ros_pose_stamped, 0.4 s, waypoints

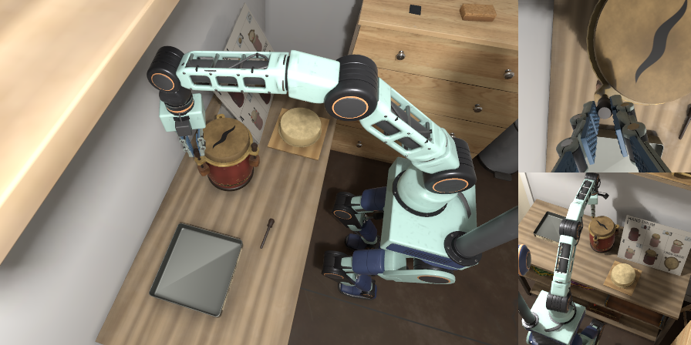R 658 87 239, 1 1 -100, -92 -39 -1, 17. Base. Camera 344 481 950, 15 -46 -88, -96 -28 -2
pose: {position: {x: 0.6581, y: 0.0872, z: 0.2392}, orientation: {x: -0.835, y: 0.550, z: 0.000, w: 0.006}}
gripper: {position: 0.0172}
base: {forward: 0.0000, left: 0.0000, turn_left: 0.000}

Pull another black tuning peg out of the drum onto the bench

pose: {position: {x: 0.6562, y: 0.0866, z: 0.2472}, orientation: {x: -0.509, y: 0.861, z: -0.002, w: 0.004}}
gripper: {position: 0.0000}
base: {forward: 0.0000, left: 0.0002, turn_left: 0.000}
